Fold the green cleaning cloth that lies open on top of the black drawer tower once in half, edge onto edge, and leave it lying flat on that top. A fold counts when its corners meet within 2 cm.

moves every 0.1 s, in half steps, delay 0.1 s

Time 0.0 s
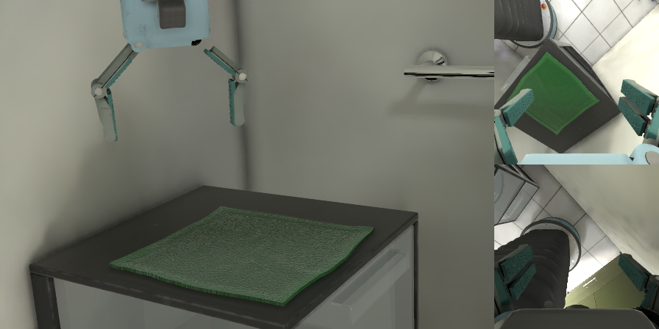C515 R642611464500600500598500521120e654539407 L477539437500600500402500480120e477471378

hold
R500504500 L500504500
R500516500e500516500 L500516500e500516500
R500526500e500528500 L500526500e498522501
R500526500e500532497 L501526502e498524501
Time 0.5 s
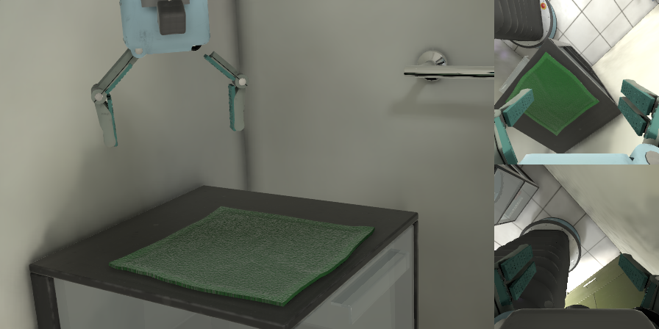C515 R642614464500600500598500521120e654540407 L477542437500600500402500480120e477472378

R500510500 L501510502
hold
hold
hold
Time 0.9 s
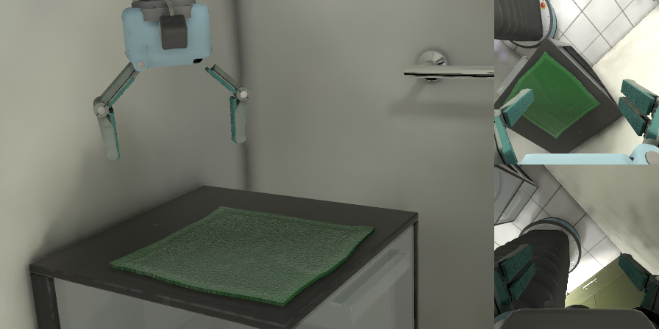C515 R642616464500600500598500521120e654544407 L477544437500600500402500480120e477475378

hold
hold
L495502504501496502500
L485506510505482503500
L470512521511464504500
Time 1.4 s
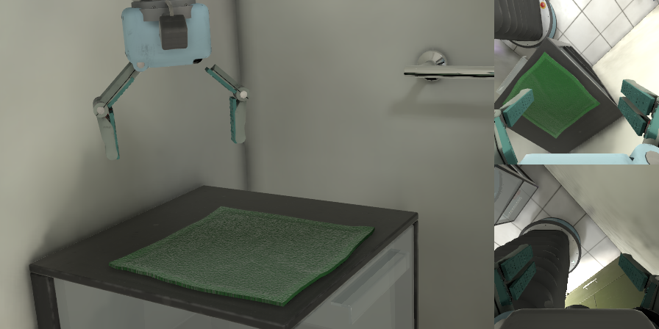C515 R642616464500600500598500521120e654544407 L476544437499600501403500477120e477477378

L457518533517444504500
L449528542520424504500
L446540550523408501500
L455554558521394497500
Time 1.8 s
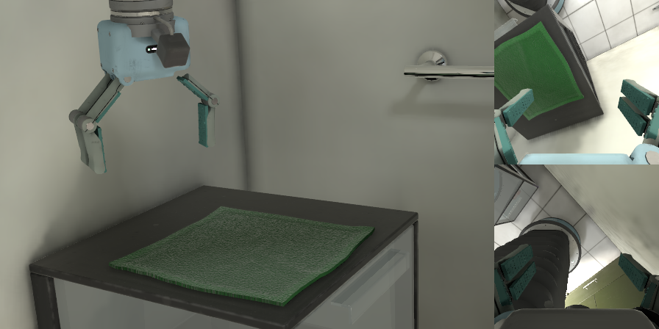C515 R642616464500600500598500521120e654544407 L468548443496599510418502443120e479488378

L474566565519384491500
L503574577514380485500
L534574587508382482500
L567566595503392482500
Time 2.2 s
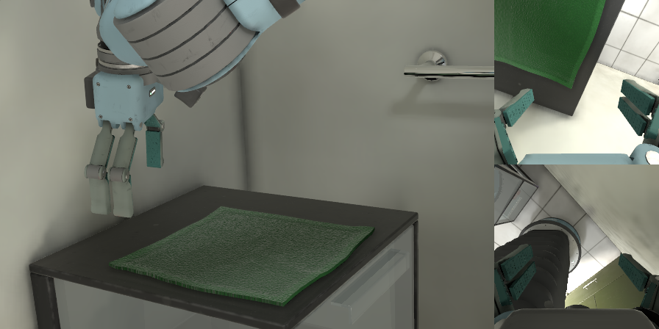C515 R642616464500600500598500521120e654544407 L463561456493598516487515402120e488511391

L597552601495404483500
L618534604491414484500
L623512597489428488500
L618496583489442494500
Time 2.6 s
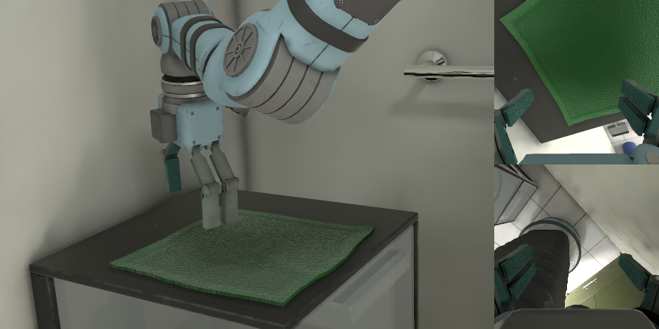C515 R642616464500600500598500520120e654544407 L484573480499600508562507422120e511522423

L603486566490456495500
L582484548493470498500
L555486532496480501500
L526492514
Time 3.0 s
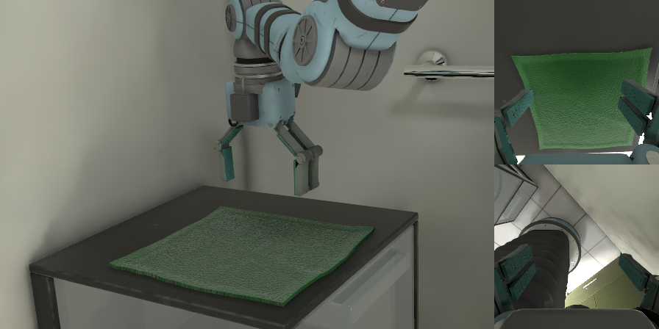C515 R642616464500600500598500521120e654544407 L502571492500600501582500442120e522519435

hold
L500500500
hold
hold
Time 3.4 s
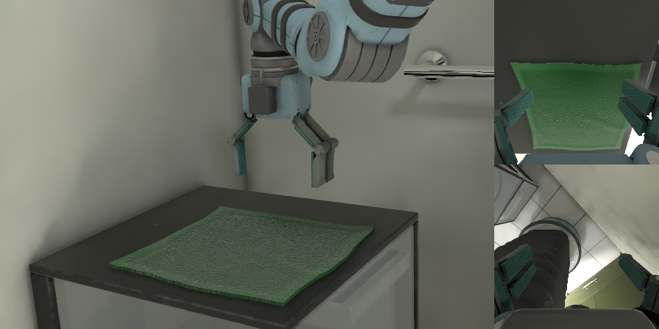C515 R642616464500600500598500521120e654544407 L506570494499600500584501446120e525518437

L508508512499500498460
L514516522499500498460
L517524525500500500460
L513528521502500499460
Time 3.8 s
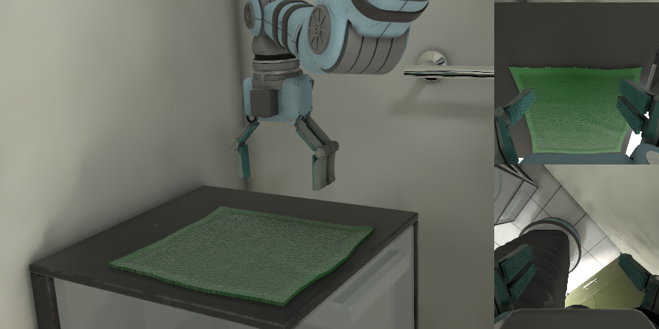C515 R642616464500600500598500521120e654544407 L507573497500600499584499446103e527515441

L509530516502498499460
L505532509503498500460
L501524504501500502472
L498516501
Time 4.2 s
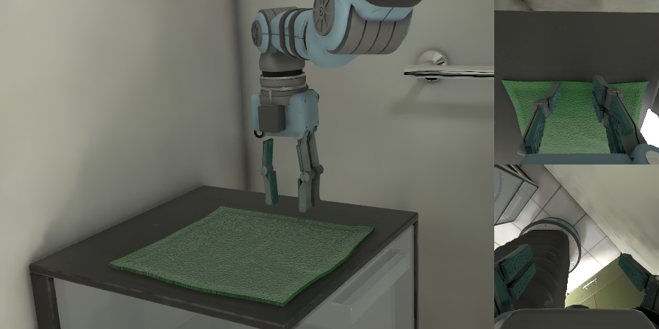C515 R642616464500600500598500521120e654544407 L509579499501600499584499446038e527512443

L500512500
L500512500
L500512500
L501510502
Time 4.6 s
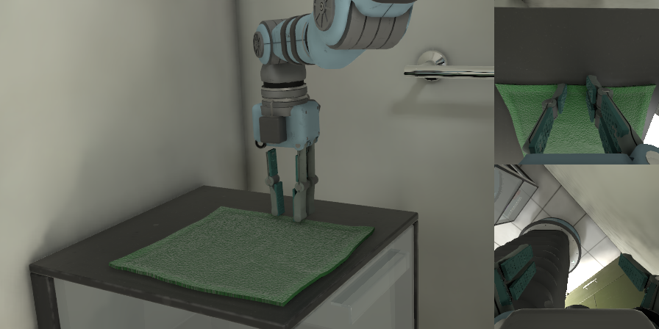C515 R642616464500600500598500521120e654544407 L509582500501600499584499446030e528510445

L500506500
L500504500
hold
hold
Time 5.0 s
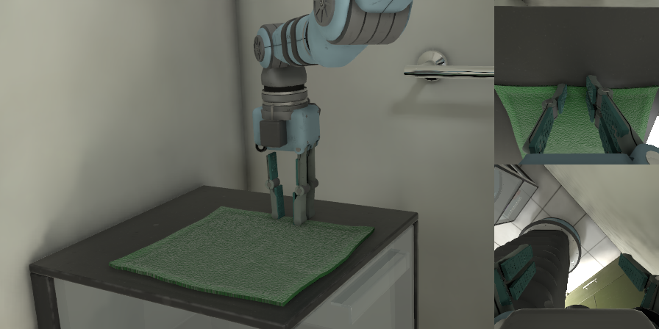C515 R642616464500600500598500521120e654544407 L509583500500600500584500446030e528510445

L497504497500500500490
L496504495500500500490
L496504495500500500490
L499504496500500500490
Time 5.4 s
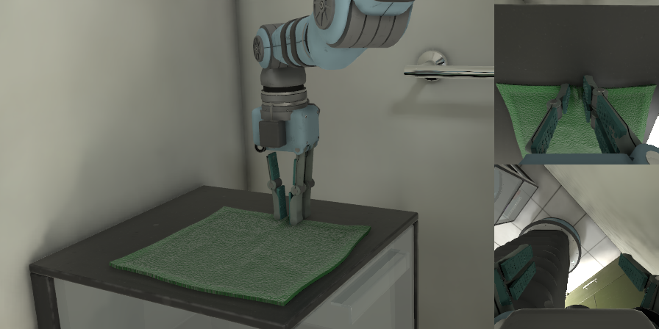C515 R642616464500600500598500521120e654544407 L509583499500600500584500446019e527511444

L500504497500500500491
L499500498502500499494
L496484495508500493500
L492466491513500491500
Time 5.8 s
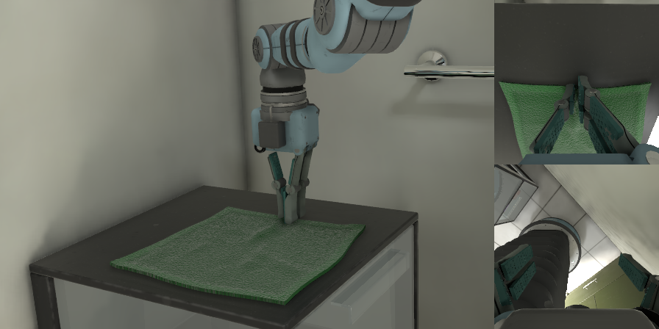C515 R642616464500600500598500521120e654544407 L509583499501600501584500446004e527512443

L487458482515500490500
L483456472515500490500
L480458465516500488490
L476462457515500487500
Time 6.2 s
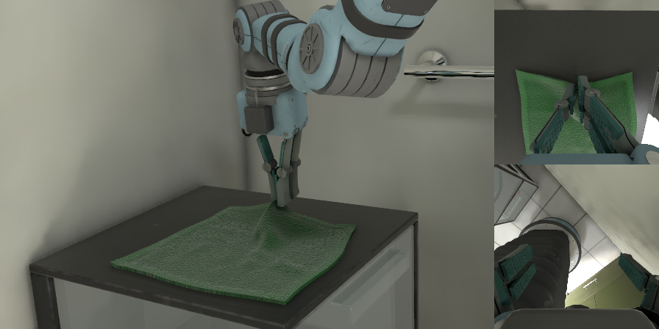C515 R642616464500600500598500521120e654544407 L506574495507599513584501446004e523521433

L471466451517502485500
L467470447515502487500
L464476444515500487500
L463482442515500487500
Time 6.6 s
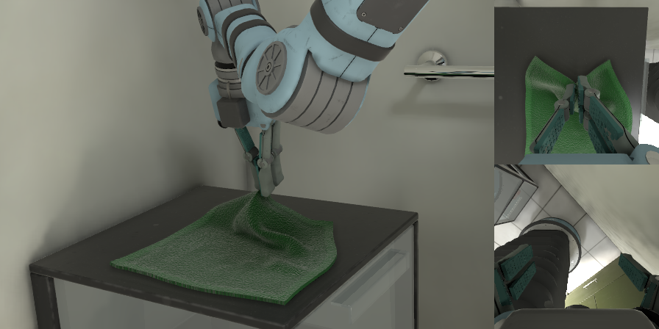C515 R642616464500600500598500521120e654544407 L500567485515596525584501446004e511526417

L464488441515502487500
L466496442515502487500
L466502442516502488500
L467508447516500488500
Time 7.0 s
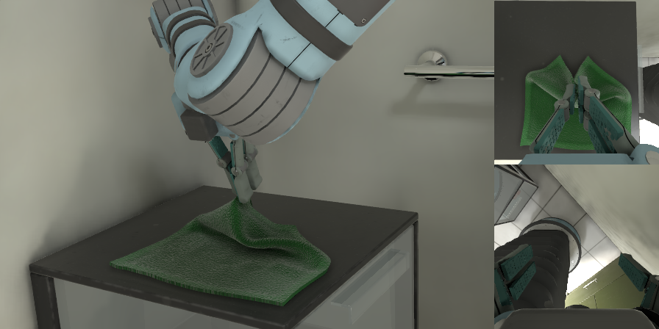C515 R642616464500600500598500520120e654544407 L491565471524590537584500446004e495520393

L471516451516500488500
L474522459516500488500
L477528464515500490500
L481534472513500491500
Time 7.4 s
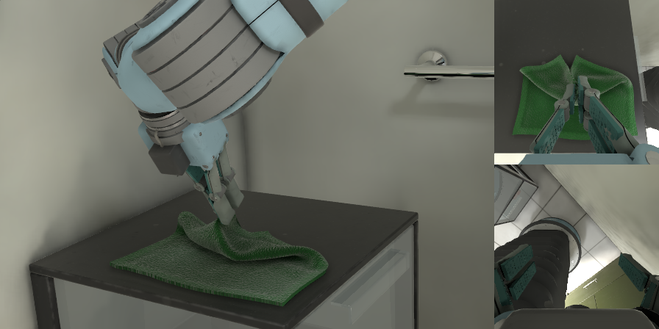C515 R642616464500600500598500521120e654544407 L486569463531583546584499446004e490514382

L487538479512500492500
L492538485510500494500
L496526493507500496500
hold
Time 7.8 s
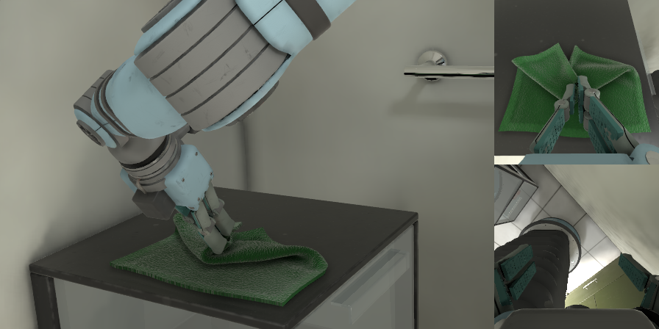C515 R642616464500600500598500521120e654544407 L483577459536576554584499446004e491515378

hold
hold
hold
L499504498
L496508495499500498518
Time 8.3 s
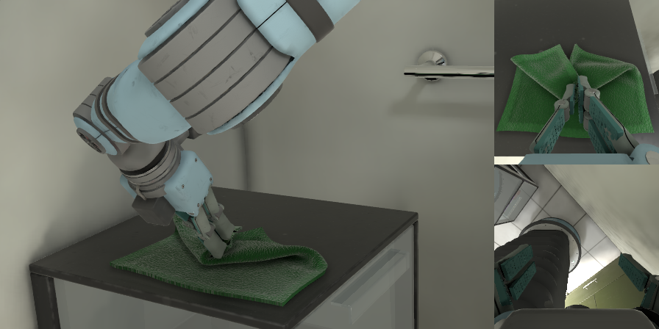C515 R642616464500600500598500521120e654544407 L483577459535577554584499446004e492515378

L497504497
L500494500500500500534
L500486500495500504500
L501480502492500507516
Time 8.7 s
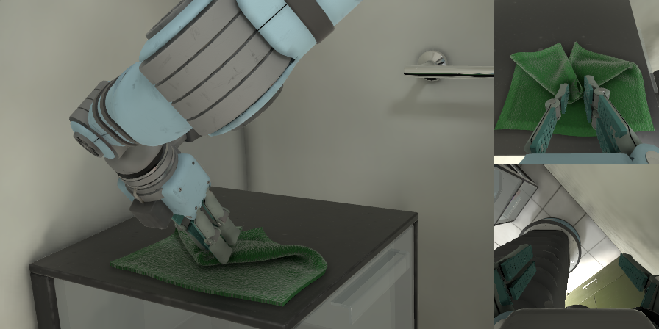C515 R642616464500600500598500521120e654544407 L483577458536577553584499446039e491514378

L501466504488502511500
L502454511485506513500
L501454523482508516500
L502460536480506517500
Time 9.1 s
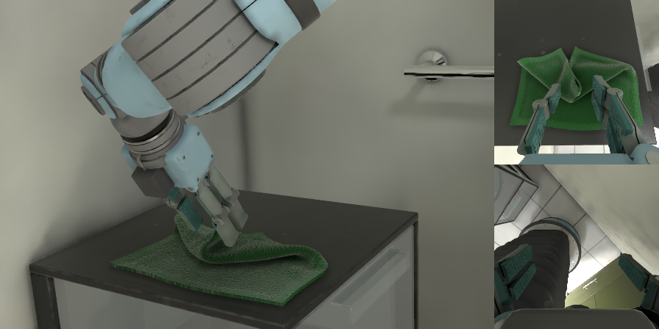C515 R642616464500600500598500521120e654544407 L483571459531583546583500444048e489511379

L504472547477506520500
L505484554475506520500
L509494559475506520500
L510504557475506520500
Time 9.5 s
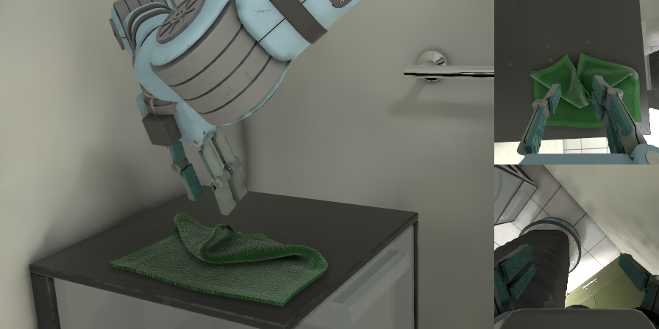C515 R642616464500600500598500521120e654544407 L483564468521593530580502440048e493517395

L512514553476508518500
L514522552478508517500
L514530543480508517500
L515534535482508516500
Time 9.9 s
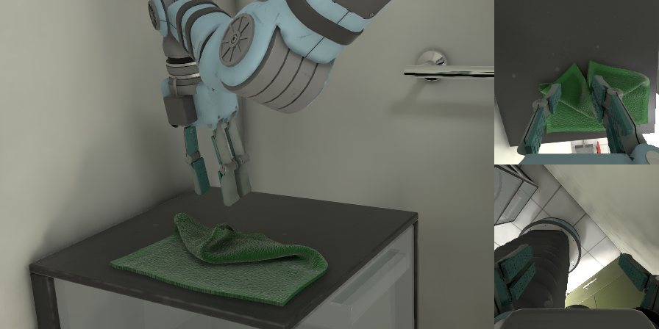C515 R642616464500600500598500521120e654544407 L485567480510599513577500436048e505519419

L510524520488506511500
hold
hold
hold
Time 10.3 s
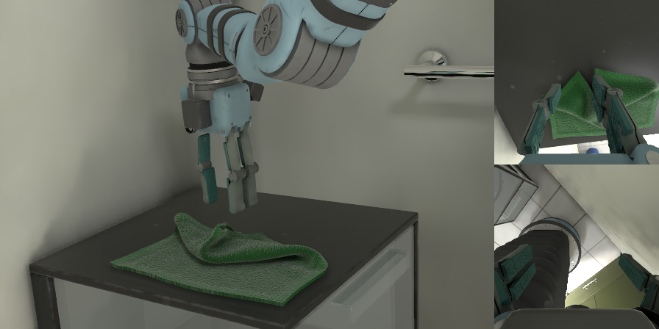C515 R642616464500600500598500521120e654544407 L487571485503600503574499433048e511517429

L502502499
hold
L503502500
hold
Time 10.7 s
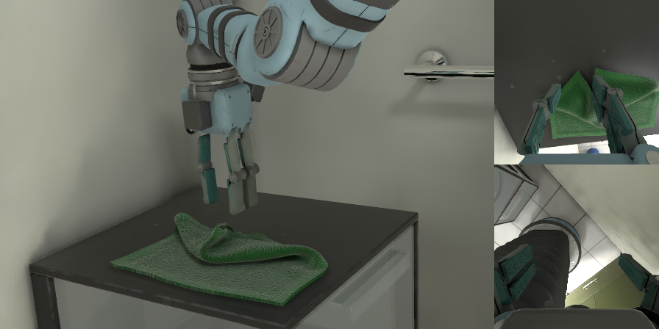C515 R642616464500600500598500521120e654544407 L487572484503600503574500433048e511518429

hold
hold
L501518504494498505497
L502538509487496509500
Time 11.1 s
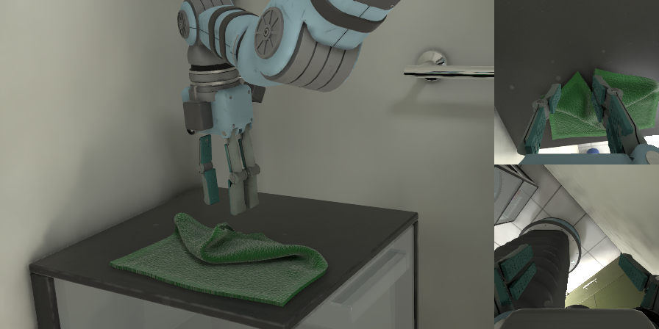C515 R642616464500600500598500521120e654544407 L487572484503600503574500433048e512518429

L504544510485496510500
L504540510488496511500
L502534509488496511500
L503524503491500508476
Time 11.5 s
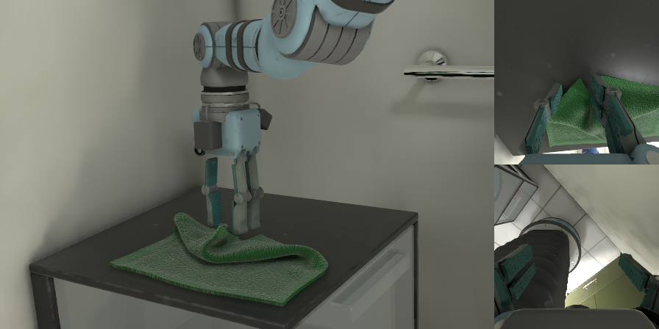C515 R642616464500600500598500521120e654544407 L488581486497600492577498436045e516513437

L504510499494502505500
L504502499500500503490
L505504496501500502490
L503504495500500500490
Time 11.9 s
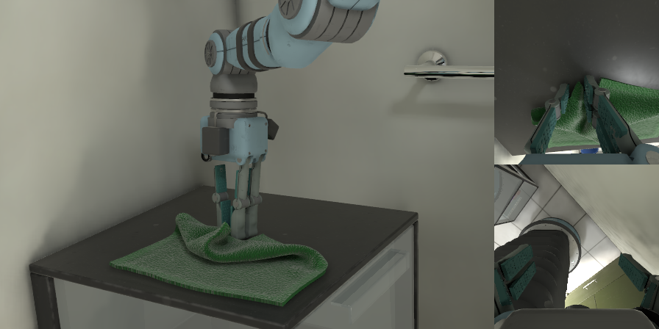C515 R642616464500600500598500521120e654544407 L489583486493599489576498435024e518510440

L503504495500500500490
L502502499500500500493
L500502500498500501493
L500502500498500501494
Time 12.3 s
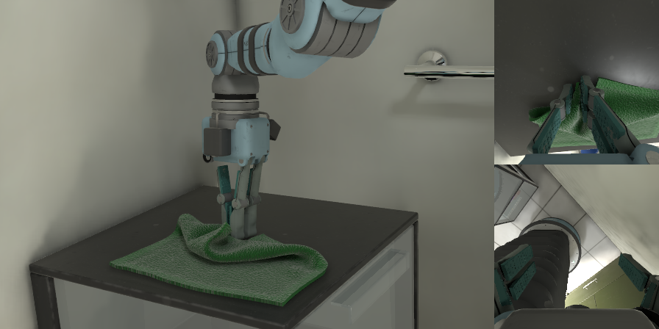C515 R642616464500600500598500521120e654544407 L489583486494599489576498435008e519512439

hold
hold
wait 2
L495490497506504489500
L489478496511510479500
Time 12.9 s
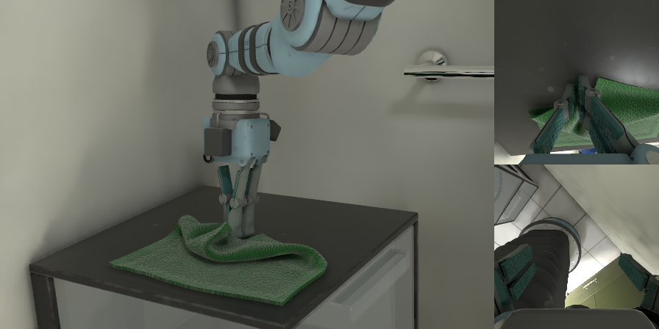C515 R642616464500600500598500521120e654544407 L489583486493599488576498435005e519511440

L482472492514512477500
L478470487517514477500
L473472484521514479500
L470472481523512480500
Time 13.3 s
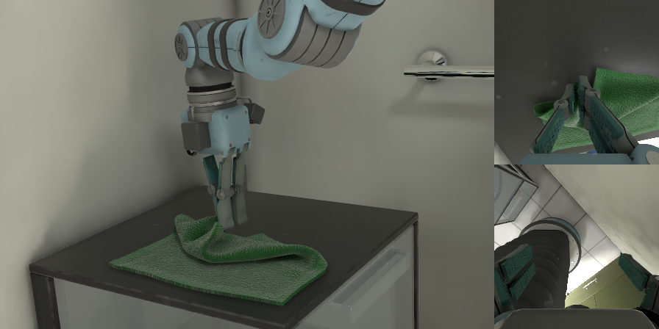C515 R642616464500600500598500521120e654544407 L486578484508600499570494429005e512513433

L467474481525512483500
L464476481525512486500
L463480479525514486500
L463484479524514487500
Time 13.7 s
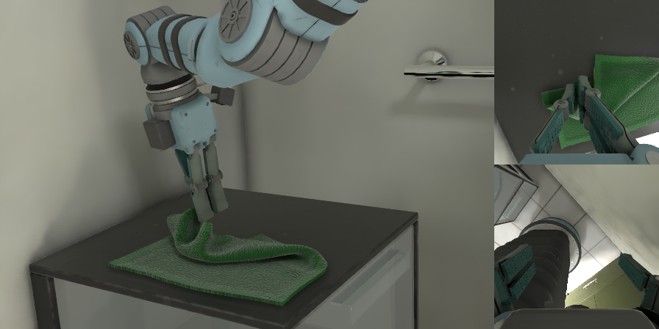C515 R642616464500600500598500521120e654544407 L479573480520597515563499422005e502514422

L466492479522512489500
L469496482523510490500
L474502486525510492500
L478508487525512492500
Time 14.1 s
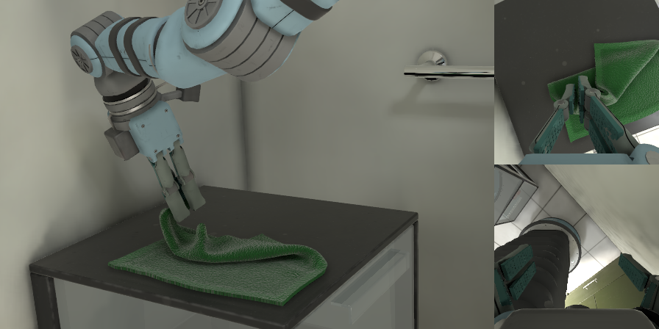C515 R642616464500600500598500521120e654544407 L472571476530591529556508417005e495511416

L482516489523510493500
L489518494523510493520
L495510497
L499496498504502499540
